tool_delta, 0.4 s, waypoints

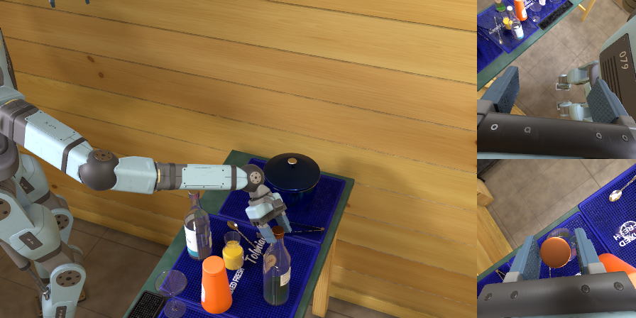R 76 1177 1060, 43 77 -48, -75 0 -66, 47. L -548 754 1665, 16 63 -76, -97 -2 -22, 94. Camera 1475, -2 65 76, 100 3 0

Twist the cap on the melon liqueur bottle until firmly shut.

R510501465500500500520 L500499501
